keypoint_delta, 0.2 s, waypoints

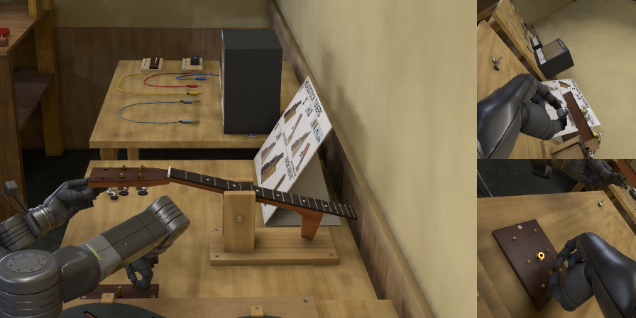R -190 824 1275, 0 100 0, -52 0 85, 1, tips 18 34 106, 19 56 108, 7 45 63, -10 42 56, -22 42 51. L -296 708 1507, 96 -25 10, 10 2 -99, 6, tips 15 -32 124, 15 -61 125, 7 -45 63, -10 -43 56, -22 -42 51. Base. Camera 865, 1 39 92, 100 -2 0

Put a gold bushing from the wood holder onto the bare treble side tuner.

R495458524496500502497500492t501508496i501491495m500500500r500500500l500500500 L500495500499500506500500495t500492498i501509497m500501500r500501500l501501501 B500500500
